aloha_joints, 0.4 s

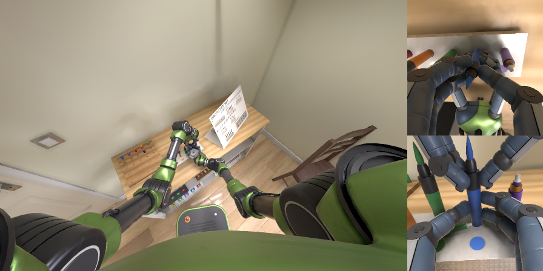R joints -11 4 50 107 -60 -35, 564 8 65, 88 46 -10, 46 -89 0, 8, tips 0 -12 145, 12 12 146, -12 13 145. L joints -21 19 75 25 -74 127, 570 6 108, -3 13 -99, 32 -94 -13, 5, tips 0 11 145, 12 -12 146, -12 -11 146. Torso joints 747. Base. Camera 103 -11 939, 53 -8 -84, -15 -99 0
[-0.359, 0.340, 1.318, 0.438, -1.295, 2.211, 0.04, 0.000, 0.011, 0.145, 0.012, -0.012, 0.146, -0.012, -0.011, 0.146, -0.196, 0.078, 0.877, 1.864, -1.051, -0.609, 0.06, 0.000, -0.012, 0.145, 0.012, 0.012, 0.146, -0.012, 0.013, 0.145, 0.747, 0.000, 0.000, 0.000]

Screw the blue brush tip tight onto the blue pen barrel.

[-0.344, 0.441, 1.166, 0.555, -1.705, 1.426, 0.00, 0.000, 0.001, 0.140, 0.012, -0.002, 0.142, -0.012, -0.005, 0.143, -0.195, 0.077, 0.878, 1.863, -1.051, -0.607, 0.00, 0.000, 0.011, 0.132, 0.012, -0.006, 0.137, -0.012, -0.005, 0.136, 0.747, 0.000, 0.000, 0.000]
